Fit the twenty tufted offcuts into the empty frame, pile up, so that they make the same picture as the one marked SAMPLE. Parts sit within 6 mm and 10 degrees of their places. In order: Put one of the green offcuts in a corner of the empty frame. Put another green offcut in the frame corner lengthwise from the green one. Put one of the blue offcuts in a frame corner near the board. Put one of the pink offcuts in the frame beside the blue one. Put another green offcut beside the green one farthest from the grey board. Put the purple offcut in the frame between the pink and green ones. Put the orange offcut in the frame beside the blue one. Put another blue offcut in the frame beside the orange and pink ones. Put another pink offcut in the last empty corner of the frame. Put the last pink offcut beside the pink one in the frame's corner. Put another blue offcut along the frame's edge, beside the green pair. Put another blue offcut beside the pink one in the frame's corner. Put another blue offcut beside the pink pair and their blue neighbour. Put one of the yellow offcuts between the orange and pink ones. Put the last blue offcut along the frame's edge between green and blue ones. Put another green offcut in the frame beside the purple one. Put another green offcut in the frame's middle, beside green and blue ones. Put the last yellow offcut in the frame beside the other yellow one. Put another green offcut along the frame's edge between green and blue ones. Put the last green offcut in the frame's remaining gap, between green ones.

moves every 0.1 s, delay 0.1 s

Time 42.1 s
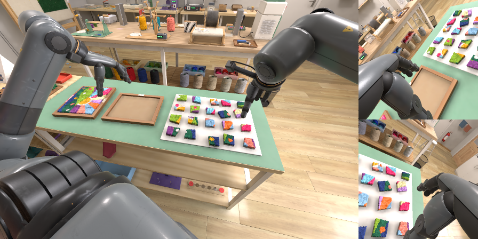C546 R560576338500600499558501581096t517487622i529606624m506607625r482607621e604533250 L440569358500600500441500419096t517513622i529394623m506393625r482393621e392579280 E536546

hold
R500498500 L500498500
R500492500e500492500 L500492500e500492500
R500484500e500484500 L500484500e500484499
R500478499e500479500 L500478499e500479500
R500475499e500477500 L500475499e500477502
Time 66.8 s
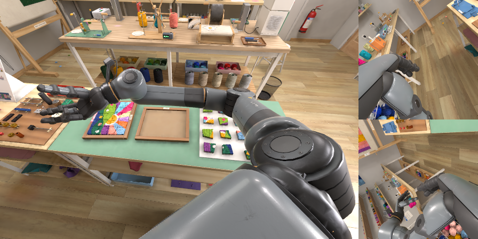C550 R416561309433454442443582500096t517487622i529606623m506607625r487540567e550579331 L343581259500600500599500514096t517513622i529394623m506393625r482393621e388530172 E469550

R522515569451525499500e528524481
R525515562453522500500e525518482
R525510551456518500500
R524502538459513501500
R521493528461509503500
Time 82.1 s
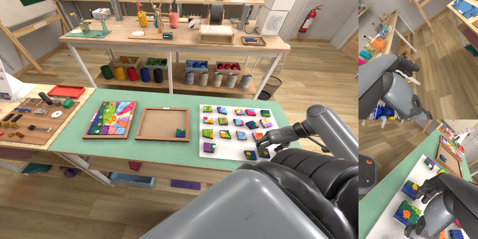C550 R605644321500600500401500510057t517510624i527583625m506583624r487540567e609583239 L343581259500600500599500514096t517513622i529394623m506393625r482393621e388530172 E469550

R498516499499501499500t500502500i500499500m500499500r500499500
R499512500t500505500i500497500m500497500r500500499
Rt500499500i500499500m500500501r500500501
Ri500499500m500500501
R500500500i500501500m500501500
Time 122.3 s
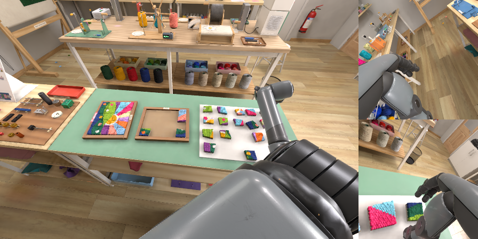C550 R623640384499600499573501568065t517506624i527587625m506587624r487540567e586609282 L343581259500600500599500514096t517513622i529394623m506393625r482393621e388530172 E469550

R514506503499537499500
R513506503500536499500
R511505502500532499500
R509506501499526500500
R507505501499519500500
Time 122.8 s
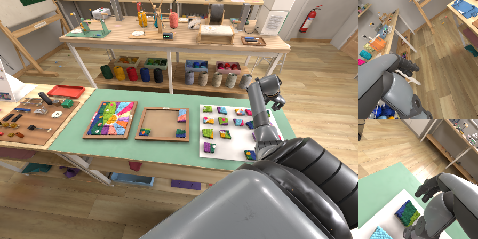C550 R630643386500600499600500507065t517506624i527587625m506588624r487540567e577605299 L343581259500600500599500514096t517513622i529394623m506393625r482393621e388530172 E469550

R504505501500512500500
hold
R501501500500501500500
hold
hold
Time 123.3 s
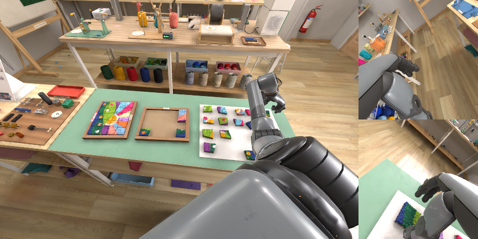C550 R632645386500600499599500487065t517506624i527587625m506588624r487540567e575601305 L343581259500600500599500514096t517513622i529394623m506393625r482393621e388530172 E469550

R497507500500506499500t500503500i500497500m500497500
R495513500500510499500t500505500i500499500m500498500
R497514500500507500500t500502500i500499500m500498500
R499511500t500503500i500499500m500499500
R500506500t500499500
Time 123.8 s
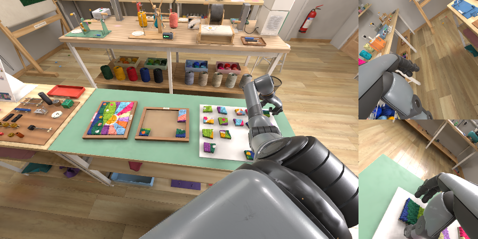C550 R631650386500600499597499477060t517509624i527586625m506586624r487540567e573600308 L343581259500600500599500514096t517513622i529394623m506393625r482393621e388530172 E469550

hold
Rt500499500
R500500500
Rt500503500i500498500m500497500
Rt500508500i499492500m500492500
Rt500512500i499488500m500488500
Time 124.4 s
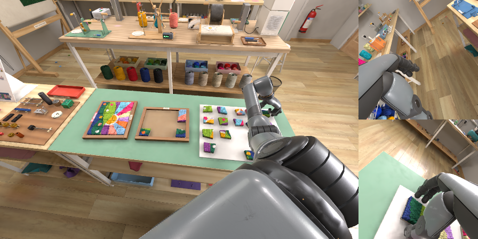C550 R631651386500600499597499477059t517509624i527585625m506584625r487540567e573600308 L343581259500600500599500514096t517513622i529394623m506393625r482393621e388530172 E469550

Rt500511500i499488500m500488500
Rt500500499i500500499m500500499
Rt500504499i500500499m500500499r500500499
Rt501510499i500499500m500499499r500500497
Rt501510499i500497500m500497499
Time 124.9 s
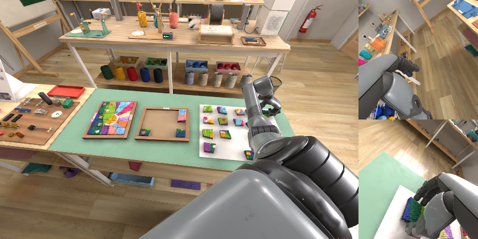C550 R631651386500600499597499477045t517515623i526577624m506577624r487540567e573600308 L343581259500600500599500514096t517513622i529394623m506393625r482393621e388530172 E469550

R500499500t501510499i500494499m500494499r500500497
R500493500i499493499m500493499r500500497
R499487500r500500497
R493485498500496500500t501510499r500500497
R484486496500491500500m500495499r500500497
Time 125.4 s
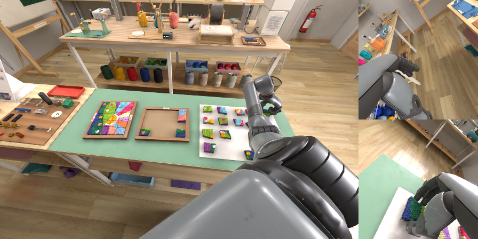C550 R631648386500600499597499477043t517517623i526577624m506576624r487540562e573600308 L343581259500600500599500514096t517513622i529394623m506393625r482393621e388530172 E469550

R473486494500485500500
R463487492500479500500r500501498e500522468
R453492489499474500500e499523462
R446497488499469500500e497522460
R443500488500468501500r500501499e497519460
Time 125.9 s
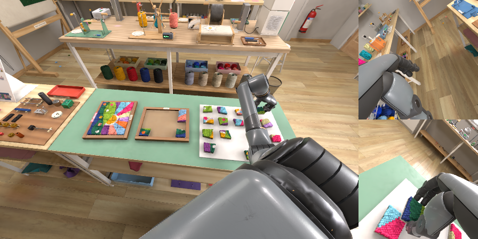C550 R614642382501600499599499510043t517517624i526576625m506576624r487541558e572611293 L343581259500600500599500514096t517513622i529394623m506393625r482393621e388530172 E469550

R442501488500468501500e498514463
R442501488499467500500e500510467
R442501489499467500500e502506470
R442501489500467501500e503503474
R442501488500467501500e504501477
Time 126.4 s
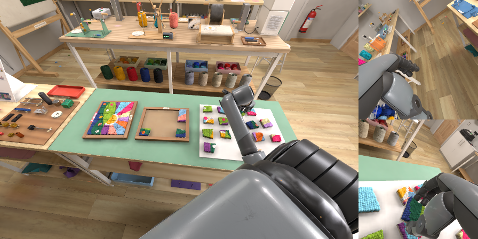C550 R583641376502600499575499566043t517517624i526576625m506576624r487542557e572618273 L343581259500600500599500514096t517513622i529394623m506393625r482393621e388530172 E469550

R442501488499468501500e506500482
R442501488499468501500
R442501489500467501500
R442502489500467501500
R442502488499467501500
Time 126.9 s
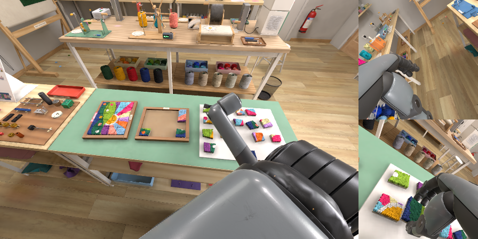C550 R551641369501600500523500597043t517517624i526576625m506576624r487542557e575618264 L343581259500600500599500514096t517513622i529394623m506393625r482393621e388530172 E469550

R442501488499467501500
R442501489500467501500
R442501489500467501500
R442501489500467500500
R442501489500467500500
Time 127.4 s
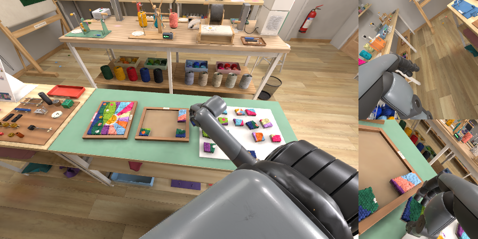C550 R519642362501600500461501592043t517517624i526576625m506576624r487542557e577616269 L343581259500600500599500514096t517513622i529394623m506393625r482393621e388530172 E469550

R443501488499468501500
R442500489499468501500
R442501489500467500500
R444501489500468500500
R451502491499472501500
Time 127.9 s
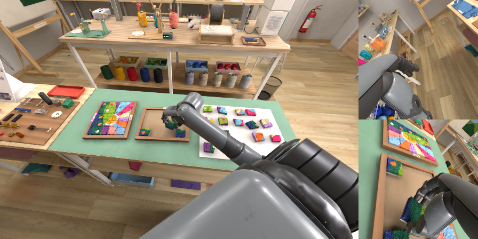C550 R487642355501600500415501552043t517517624i526576625m506576624r487542557e572614287 L343581259500600500599500514096t517513622i529394623m506393625r482393621e388530172 E469550

R458504493499476501500
R469506495500483501500
R480505497500489500500
R491503499500494500500
R498501500
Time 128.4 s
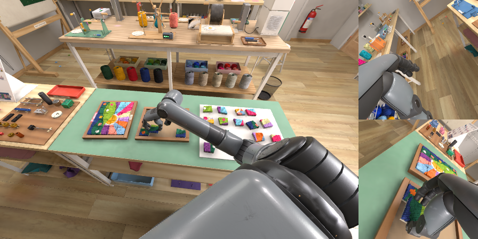C550 R467644351501600499401501514043t517517624i526576625m506576624r487542557e562611300 L343581259500600500599500514096t517513622i529394623m506393625r482393621e388530172 E469550

hold
hold
hold
R502502500
R504504499
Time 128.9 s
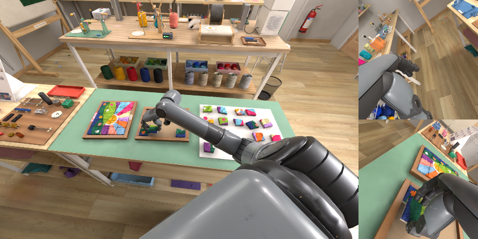C550 R466644351501600500401501513043t517517624i526576625m506576624r487542557e561611301 L343581259500600500599500514096t517513622i529394623m506393625r482393621e388530172 E469550

R503505499
R501505500
R498504499
R496503498
R496502499
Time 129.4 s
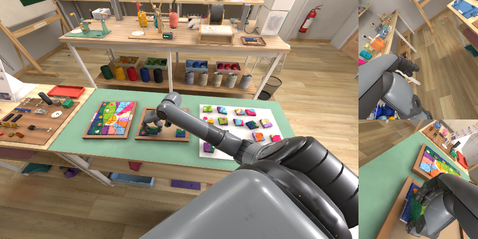C550 R466647350500600499401501513043t517517624i526576625m506576624r487542557e562611300 L343581259500600500599500514096t517513622i529394623m506393625r482393621e388530172 E469550

R497501500
hold
R499501500t500511499r500501499
hold
hold
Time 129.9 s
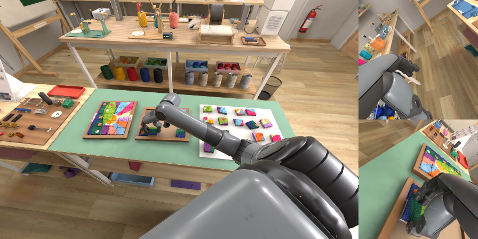C550 R465648350501600500401501513043t517516624i526576625m506576624r486543557e561611300 L343581259500600500599500514096t517513622i529394623m506393625r482393621e388530172 E469550

hold
Rt500506500i500498500m500498500
Rt501500500i500501500m500499500
Rt500499500m500501500
Rt500499500i500502500m500502500
Rt500498500i500502500m500503500
Rt500498500i500503500m500503500
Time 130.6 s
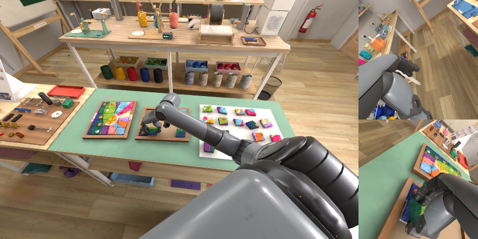C550 R465648350501600500401501513046t517514624i526577625m506577625r486543556e561612300 L343581259500600500599500514096t517513622i529394623m506393625r482393621e388530172 E469550

Rt500492500i501508500m500509500r500498504
Rt500491500i501510500m500511500r500497506
Rm500510500r500498507
Rm500507500r500499506
Rr500500504
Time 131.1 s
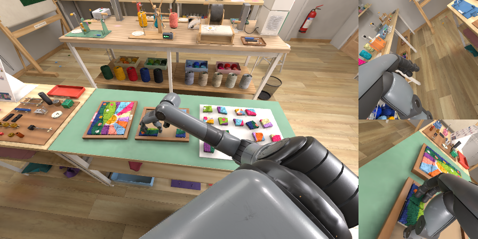C550 R465648350500600500401501513066t517506624i527588625m506588625r487540562e561612300 L343581259500600500599500514096t517513622i529394623m506393625r482393621e388530172 E469550

Rr500500503
hold
hold
R500499500m500499500
R500498500
R500496500m500498500
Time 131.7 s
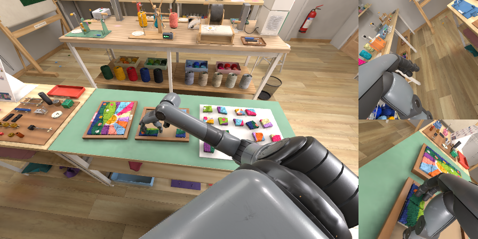C550 R465647350500600500401501513069t517504624i527589625m506591625r487540567e561612300 L343581259500600500599500514096t517513622i529394623m506393625r482393621e388530172 E469550

R501492500
R504488498499498500500
R510487496499494500500
R521488494500488500500
R531490491500481501500
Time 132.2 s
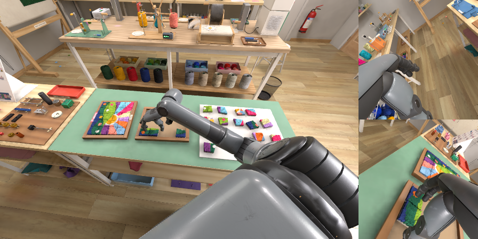C550 R468642349500600499400501506068t517504624i527589625m506589625r487540567e563610301 L343581259500600500599500514096t517513622i529394623m506393625r482393621e388530172 E469550

R541493487500475500500
R550497484500470500500
R554500483499468500500e531486495
R555501483499467500500e527486494
R556502483499466500500
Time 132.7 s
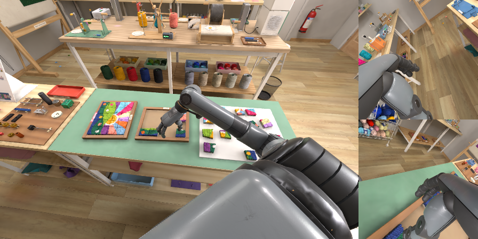C550 R493640341500600500410500456068t517504624i527589625m506589625r487540567e579603300 L343581259500600500599500514096t517513622i529394623m506393625r482393621e388530172 E469550

R556504483499466499500
R556505483499466499500
R556506483499466499500e525476496
R552506484500468499500e526469499
R545506486500473499500e524465502
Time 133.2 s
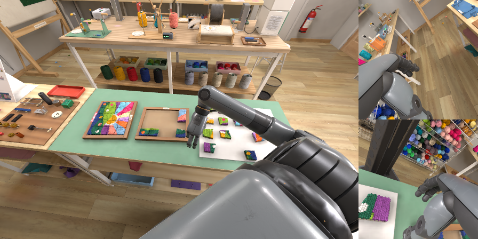C550 R524642332499600500455499411068t517504624i527589625m506589625r487540567e594593296 L343581259500600500599500514096t517513622i529394623m506393625r482393621e388530172 E469550

R535506489499479499500e518470502
R525506492499485500500e510482500
R515505495499491500500
hold
R501500500500499499500
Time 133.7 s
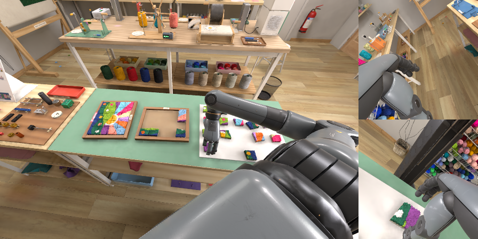C550 R538644327499600499484499401068t517504624i527589625m506589625r487540567e603580296 L343581259500600500599500514096t517513622i529394623m506393625r482393621e388530172 E469550

R500500500
hold
R500504501t500503500i500497500m500497500
R500511502
R500514503501499500500
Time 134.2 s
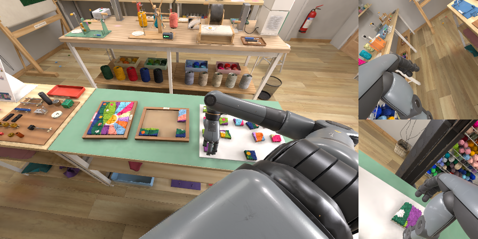C550 R538646328500600499484499401066t517505624i527587625m506588625r487540567e602580296 L343581259500600500599500514096t517513622i529394623m506393625r482393621e388530172 E469550

R500513501i500498500
R500509500t500505500i500496500m500497500r500500498
Rt500499500i500499500m500499500r500500501
Rt500503500i500499500m500498500r500500499
R500500500t500499500i500502500m500501500r500500501
hold
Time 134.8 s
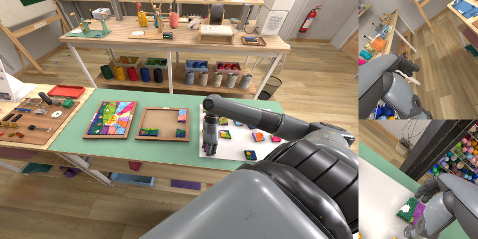C550 R538651328500600500485500401060t517509624i527585625m506585625r487540566e601583296 L343581259500600500599500514096t517513622i529394623m506393625r482393621e388530172 E469550

Rt500503500i499494500m500494500
Rt500509500i499488500m500488500
Rt500510500i499488500m500488500
Rt500510500i500495500m500495500
Rt500501500i500500499m500500499
Rt501505499i500498499m500498499r500500499
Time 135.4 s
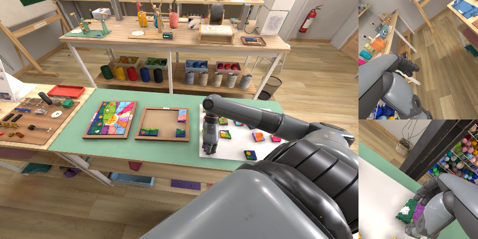C550 R538651328500600500485500401046t517514624i526576625m506577625r487540567e601583296 L343581259500600500599500514096t517513622i529394623m506393625r482393621e388530172 E469550

Rt501509498i500495499m500495498r500500497
Rm500495499
R500496500t501511499i499493500m500494499r500500497
R500490500r500500497
R498486502500503500500r500500497
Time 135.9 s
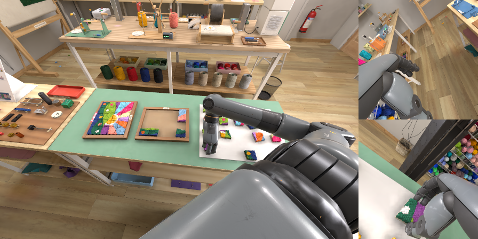C550 R538649328500600500485500401045t517514623i526576625m506576624r487540563e601582296 L343581259500600500599500514096t517513622i529394623m506393625r482393621e388530172 E469550

R494485505499508500500i500494499r500500497
R488486511499514500500
R482488517500521500500r500501497
R476491523500528500500
R472496527500533500500
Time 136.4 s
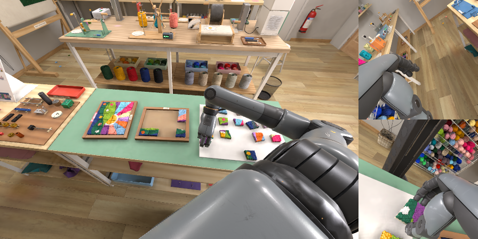C550 R532642334501600499459499409045t517514624i526575625m506576624r487541559e600582298 L343581259500600500599500514096t517513622i529394623m506393625r482393621e388530172 E469550

R469499530501537500500r500501498
R468500531501538500500
R468500531501538501500
R469500530501538501500
R471500528501535501500
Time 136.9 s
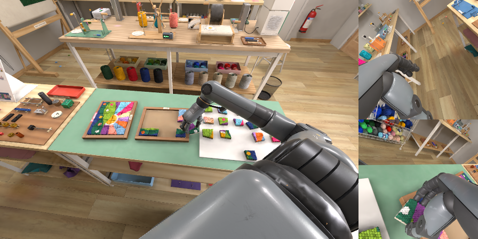C550 R515642351501600499410500457045t517514624i526575625m506576624r487542556e594589300 L343581259500600500599500514096t517513622i529394623m506393625r482393621e388530172 E469550

R474502525501531501500
R479504519501524500500
R486506513501517500500
R492505507501510500500
R497502503
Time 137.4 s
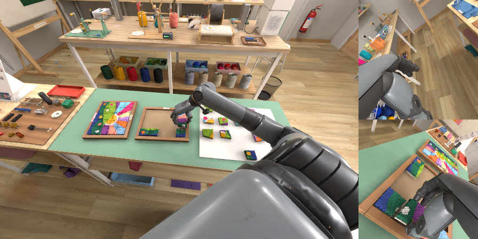C550 R503644361500600499400500503045t517514624i526575625m506576624r487542556e589594301 L343581259500600500599500514096t517513622i529394623m506393625r482393621e388530172 E469550

hold
R500500499500500501500
hold
hold
R499502501493501499500
